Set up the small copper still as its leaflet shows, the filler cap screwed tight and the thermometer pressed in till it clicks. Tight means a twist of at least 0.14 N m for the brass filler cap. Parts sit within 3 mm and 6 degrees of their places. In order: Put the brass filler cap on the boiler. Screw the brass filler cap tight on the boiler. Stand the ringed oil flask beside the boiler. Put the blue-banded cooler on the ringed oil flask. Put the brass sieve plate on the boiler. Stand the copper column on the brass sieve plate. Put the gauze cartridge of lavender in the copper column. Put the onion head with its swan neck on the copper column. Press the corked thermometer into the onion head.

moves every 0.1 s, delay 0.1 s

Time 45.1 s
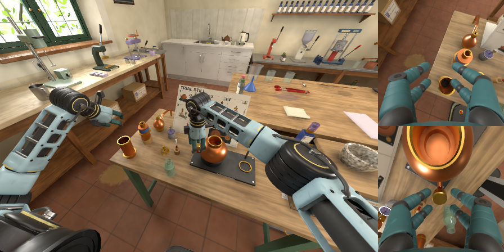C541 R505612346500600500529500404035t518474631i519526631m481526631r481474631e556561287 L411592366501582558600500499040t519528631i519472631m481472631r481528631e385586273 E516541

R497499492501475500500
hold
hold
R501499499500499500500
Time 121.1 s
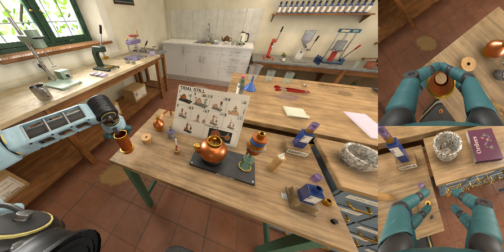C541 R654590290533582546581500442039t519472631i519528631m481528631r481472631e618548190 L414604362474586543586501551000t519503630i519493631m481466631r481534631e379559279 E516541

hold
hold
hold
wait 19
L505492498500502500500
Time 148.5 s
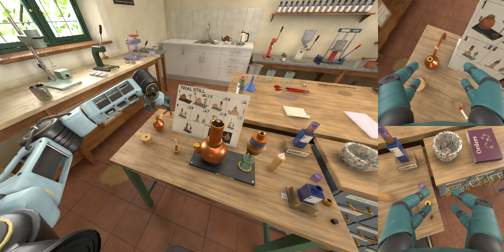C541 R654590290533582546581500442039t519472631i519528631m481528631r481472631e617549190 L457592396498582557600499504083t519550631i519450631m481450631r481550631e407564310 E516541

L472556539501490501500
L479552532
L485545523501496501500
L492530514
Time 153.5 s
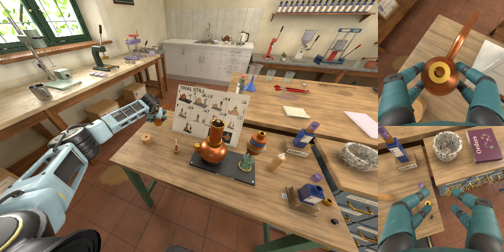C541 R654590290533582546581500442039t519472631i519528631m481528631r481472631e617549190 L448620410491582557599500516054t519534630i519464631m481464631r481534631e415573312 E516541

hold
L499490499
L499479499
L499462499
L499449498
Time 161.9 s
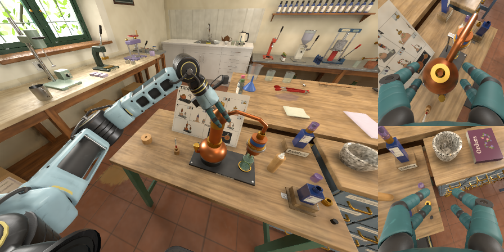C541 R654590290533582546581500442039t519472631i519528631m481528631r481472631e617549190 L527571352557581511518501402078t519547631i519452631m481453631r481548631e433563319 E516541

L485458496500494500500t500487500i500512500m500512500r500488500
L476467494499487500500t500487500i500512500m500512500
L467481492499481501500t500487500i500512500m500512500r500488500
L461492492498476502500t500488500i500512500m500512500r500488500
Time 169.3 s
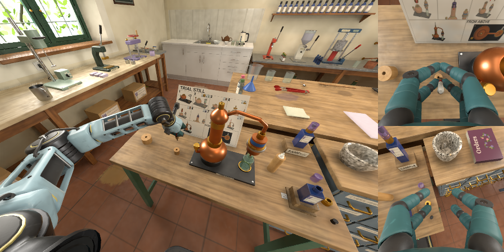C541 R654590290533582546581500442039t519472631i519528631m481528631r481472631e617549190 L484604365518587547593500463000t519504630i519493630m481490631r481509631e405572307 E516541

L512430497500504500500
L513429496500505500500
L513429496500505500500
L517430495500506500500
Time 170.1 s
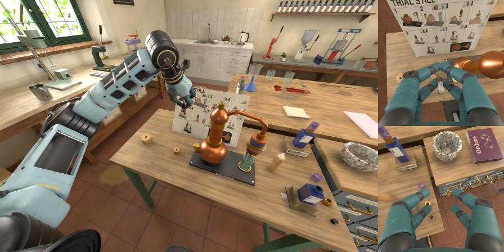C541 R654590290533582546581500442039t519472631i519528631m481528631r481472631e617549190 L496562362524587544588500452000t519504630i519493630m481490631r481509631e420556317 E516541

L550453488500516500500
L556460487500518499500
L558465487500519499500
L557470487501518499500
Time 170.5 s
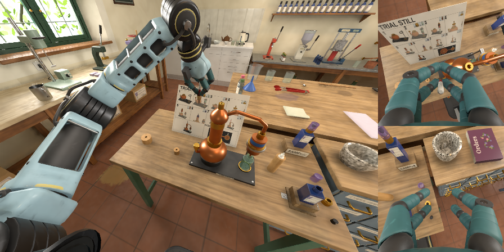C541 R654590290533582546581500442039t519472631i519528631m481528631r481472631e617549190 L511547359530587538579500438000t519504630i519493630m481490631r481509631e434546319 E516541

L552476488501517499500
L540489491501513499500
L527502493501509499500
L514507496
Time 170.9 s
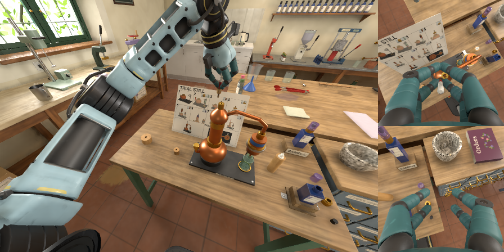C541 R654590290533582546581500442039t519472631i519528631m481528631r481472631e617549190 L527541356537587532567500426000t519504630i519493630m481490631r481509631e448539318 E516541

hold
hold
hold
hold
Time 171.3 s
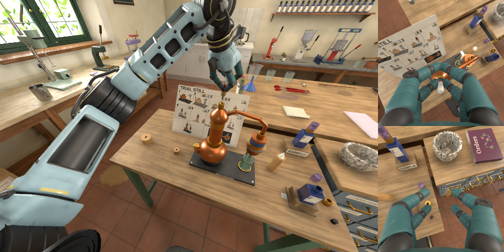C541 R654590290533582546581500442039t519472631i519528631m481528631r481472631e617549190 L530543355538587532565500424000t519504630i519493630m481490631r481509631e450539318 E516541

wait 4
L497500500
hold
hold
L498499499
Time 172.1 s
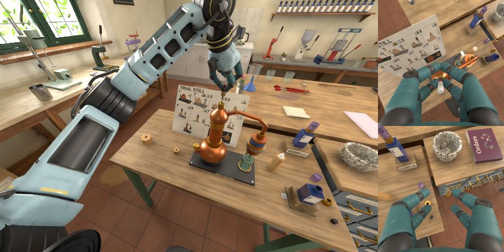C541 R654590290533582546581500442039t519472631i519528631m481528631r481472631e617549190 L530543355538587532565500424000t519504630i519493630m481490631r481509631e450540318 E516541

hold
hold
L499503498
L499507497
L498510497
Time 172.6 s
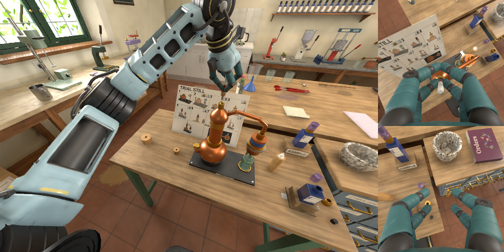C541 R654590290533582546581500442039t519472631i519528631m481528631r481472631e617549190 L530543355538587532565500424000t519504630i519493630m481490631r481509631e450540318 E516541

L498510497
L498509498
L499508498
L499509499
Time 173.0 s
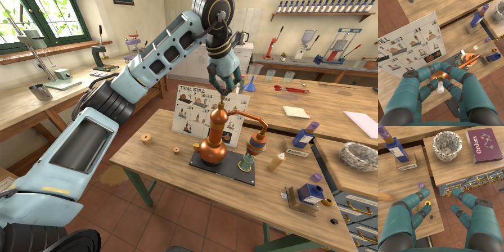C541 R654590290533582546581500442039t519472631i519528631m481528631r481472631e617549190 L530546355538587532565500424000t519504630i519493630m481490631r481509631e448542319 E516541

L499509499
L498508499
L498507499
L498506499
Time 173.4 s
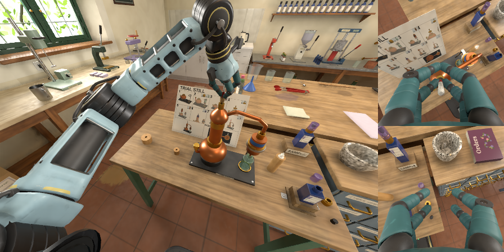C541 R654590290533582546581500442039t519472631i519528631m481528631r481472631e617549190 L530549355538587532565500424000t519504630i519493630m481490631r481509631e448544319 E516541

L499505499
L499506499
L499506500
hold
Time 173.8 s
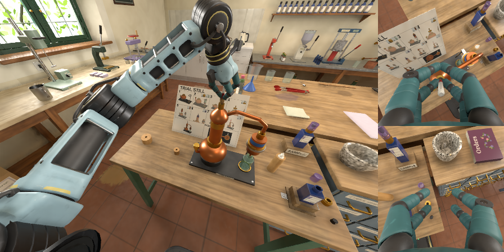C541 R654590290533582546581500442039t519472631i519528631m481528631r481472631e617549190 L530550355538587532565500424000t519504630i519493630m481490631r481509631e447544319 E516541

hold
hold
hold
hold
L499501499
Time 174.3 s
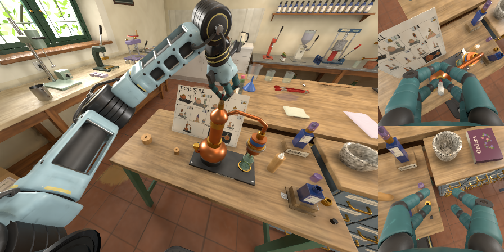C541 R654590290533582546581500442039t519472631i519528631m481528631r481472631e617549190 L530551355538587532565500424000t519504630i519493630m481490631r481509631e447545319 E516541

L499499499r500481490
Lt500495497i500511494m500514493r500487493
Lt500504500i500500499m500503498r500498498
Lt500511501i500492501m500495500r500506500
Lt500511501i500491501m500493500r500507500
Lt500508501m500493500r500507500
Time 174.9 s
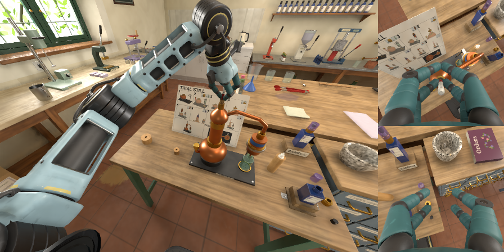C541 R654590290533582546581500442039t519472631i519528631m481528631r481472631e617549190 L530550355538587532565500424000t519508630i519492630m481489631r481511631e447544319 E516541

Lm500496500r500504500
Li500498500m500499500
hold
hold
L498490499
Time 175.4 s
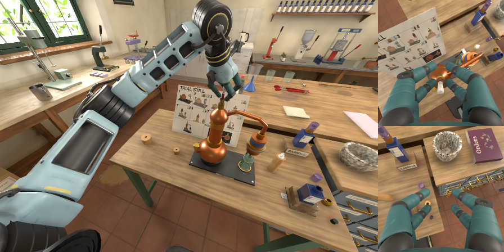C541 R654590290533582546581500442039t519472631i519528631m481528631r481472631e617549190 L530550355538587532565500424015t519516631i519484631m481483631r481516631e447544319 E516541

L497479498
L496465497
L493458497
L483461498500498500500
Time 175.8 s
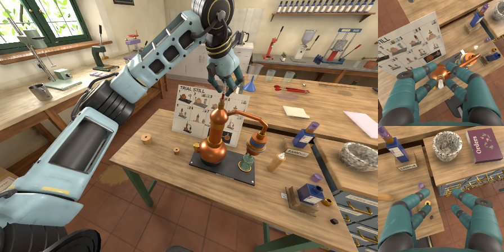C541 R654590290533582546581500442039t519472631i519528631m481528631r481472631e617549190 L529544354538587532565500424015t519516631i519484631m481484631r481516631e448542319 E516541

L470470500501495500500
L452487502501491500500e465494500
L440501505501488499500e450503501
L431511506501486500500e438506498
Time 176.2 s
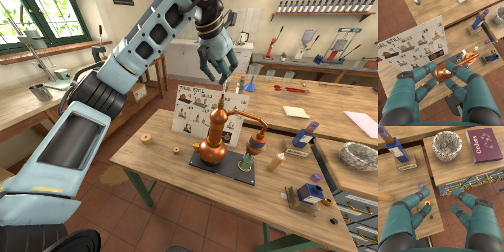C541 R654590290533582546581500442039t519472631i519528631m481528631r481472631e617549190 L520536355536586535569500427015t519516631i519484631m481484631r481517631e445536318 E516541

L428516506501485500500e436510494
L427518506501485500500
L428519506501485500500
L428519506500485500500
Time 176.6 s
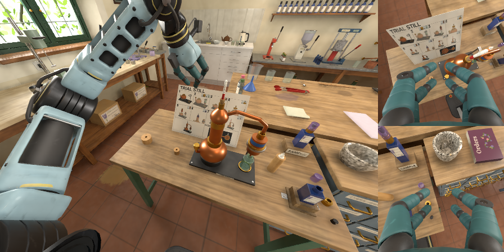C541 R654590290533582546581500442039t519472631i519528631m481528631r481472631e617549190 L499540357531585542579501439015t519516631i519484631m481484631r481517631e426539316 E516541

L427519507500485500500
L427518507500485500500
L427518507501485500500
L427518506501485500500
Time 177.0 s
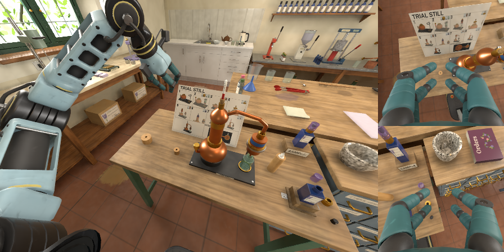C541 R654590290533582546581500442039t519472631i519528631m481528631r481472631e617549190 L477545360525585547588501452015t519516631i519484631m481484631r481517631e409544311 E516541

L428519506501485500500
L429522506501485500500
L431526506501485500500
L433532506501486500500
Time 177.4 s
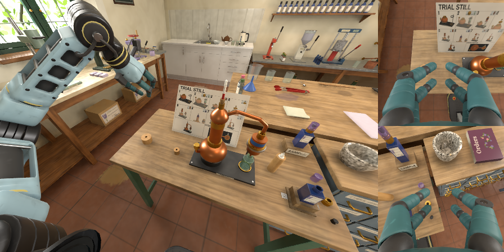C541 R654590290533582546581500442039t519472631i519528631m481528631r481472631e617549190 L456552362518584552594501466015t519516631i519484631m481484631r481517631e395549301 E516541

L436536505501487500500
L440542505501488500500
L443546504501488500500
L447551504501489500500
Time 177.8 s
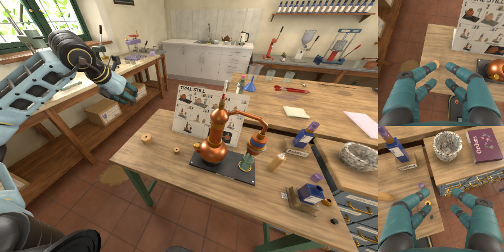C541 R654590290533582546581500442039t519472631i519528631m481528631r481472631e618549190 L436563364511583555598500480015t519516631i519484631m481484631r481516631e384552288 E516541

L450554503501489500500
L453555503501490500500
L455554503501490500500
L461548502501492500500
